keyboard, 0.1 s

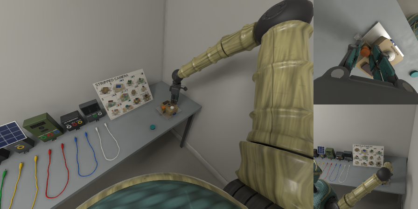R 152 574 688, 1 100 -1, -41 0 -91, 32. Base. Head -14 42. Camera 653, 0 67 74, 100 0 0

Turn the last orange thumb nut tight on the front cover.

> q12
